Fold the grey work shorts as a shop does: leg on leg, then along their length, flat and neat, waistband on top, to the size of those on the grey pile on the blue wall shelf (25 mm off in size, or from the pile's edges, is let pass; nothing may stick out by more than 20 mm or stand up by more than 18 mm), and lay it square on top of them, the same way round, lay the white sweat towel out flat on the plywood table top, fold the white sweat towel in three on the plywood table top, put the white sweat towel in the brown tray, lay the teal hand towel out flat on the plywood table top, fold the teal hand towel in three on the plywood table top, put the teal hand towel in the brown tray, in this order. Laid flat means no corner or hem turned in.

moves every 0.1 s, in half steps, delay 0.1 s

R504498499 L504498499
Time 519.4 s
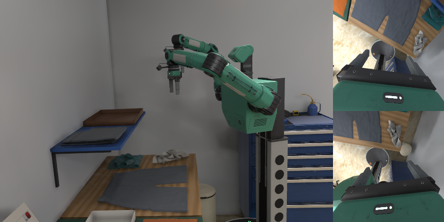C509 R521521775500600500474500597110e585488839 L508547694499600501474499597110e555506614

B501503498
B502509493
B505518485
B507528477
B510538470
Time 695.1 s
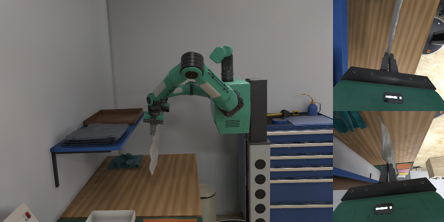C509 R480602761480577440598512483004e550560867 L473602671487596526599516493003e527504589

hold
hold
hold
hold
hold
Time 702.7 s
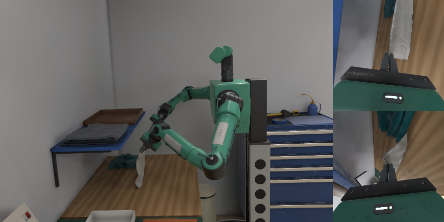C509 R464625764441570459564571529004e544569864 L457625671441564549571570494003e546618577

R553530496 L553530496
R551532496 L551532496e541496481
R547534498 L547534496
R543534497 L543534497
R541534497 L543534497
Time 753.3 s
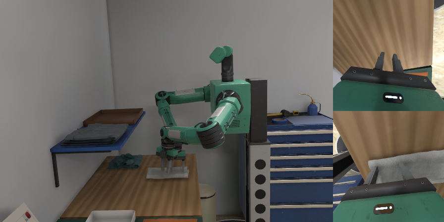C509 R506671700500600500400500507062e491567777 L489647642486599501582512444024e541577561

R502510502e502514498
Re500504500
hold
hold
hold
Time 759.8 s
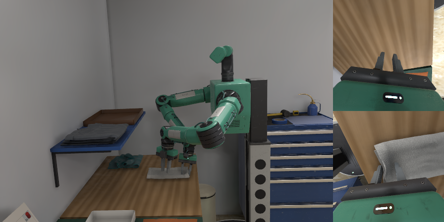C509 R519681711484599502402484507036e491574777 L489647642486599501582512444024e541576561

hold
R506506503498500498497
hold
R506508503500500496497
hold
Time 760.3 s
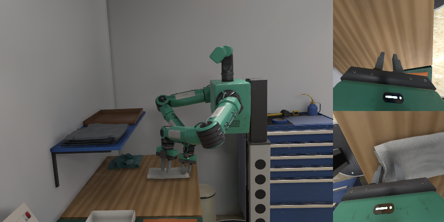C509 R519681711483599501402483507033e491574777 L489647642486599501582512444024e541576561

R506506501500500498497
hold
R506508503499500496497
hold
R506508503500500496497
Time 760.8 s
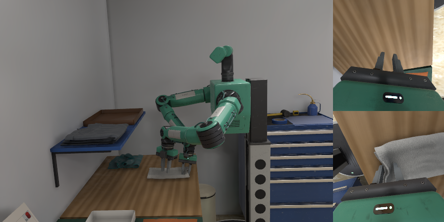C509 R519681711483599501402483507029e491574777 L489647642486599501582512444024e541576561

hold
R506508503500500498497
hold
R506508503500500496497
hold
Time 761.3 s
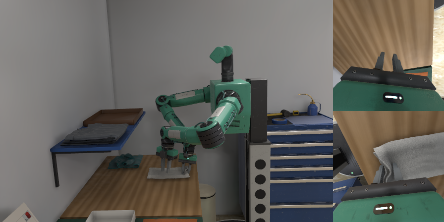C509 R519681711483598501402483507026e491574777 L489647642486599501582512444024e541576561

R508508503499500496497
hold
R506508503500500496497
R506508503
R506508503500500498497
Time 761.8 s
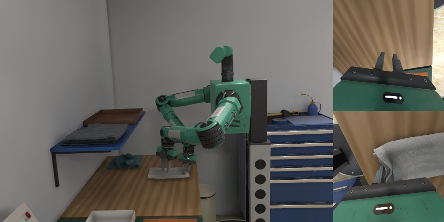C509 R519681711483599501402483507023e491574777 L489647642486599501582512444024e541576561

hold
R506508503500500496497
hold
R506508503498500498497
R506508503498500498500
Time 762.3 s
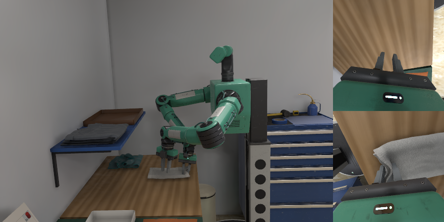C509 R519681711483599502402483507022e491574777 L489647642486599501582512444024e541576561

R506508503500500496497
hold
hold
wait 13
R506508503498500498490
R506508503498500498490
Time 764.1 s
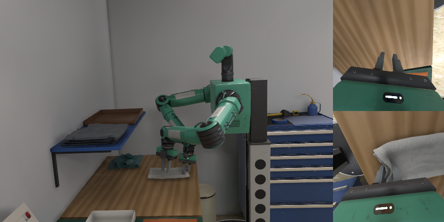C509 R519681711483599502402483507021e491574777 L489647642486599501582512444024e541576561

R506508503500500498492
R506510503500500496492
R506510503500500496494
R506510503500500498495
R506510503500500498495
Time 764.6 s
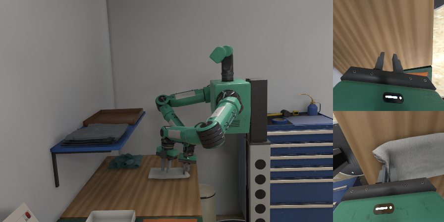C509 R519681711484599501402483507010e491574777 L489647642486599501582512444024e541576561

R506510503500500498495
hold
hold
R502486502
R498462504500500502500e495466505
R489434507499500506500e495444509
